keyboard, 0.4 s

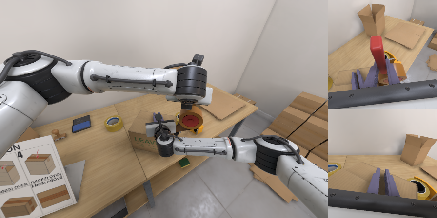R -40 419 466, -18 29 94, 98 0 19, 15. L 99 273 394, 18 66 73, 97 -1 -23, 22. Base. Camera 589, 0 63 78, 100 0 0

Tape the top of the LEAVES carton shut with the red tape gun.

R> x1 L> a6 r35 w1 x22
